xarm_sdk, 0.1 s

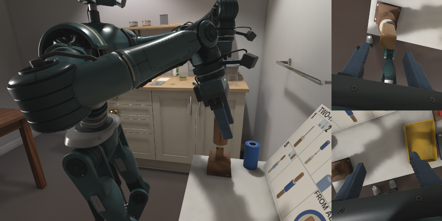R 455 -320 1092, 33 -7 -94, -22 -98 0, 72. L 475 -69 1156, 0 0 -100, -14 -99 0, 56. Base. Camera 365 -767 1291, -11 94 -34, 99 10 -4
right.set_servo_cartesian([454.9, -319.9, 1092.1, -179.9, -19.5, -12.5])
right.set_gripper_position(556)
left.set_servo_cartesian([475.4, -68.6, 1155.5, 179.9, 0.2, -7.9])
left.set_gripper_position(431)
base.move(0.0, 0.0, 0.0)

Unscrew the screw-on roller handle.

right.set_servo_cartesian([454.8, -319.9, 1092.2, -179.8, -19.5, -12.5])
left.set_servo_cartesian([479.1, -69.8, 1146.5, 179.9, 0.2, -7.4])
base.move(-0.1, 0.2, 0.0)
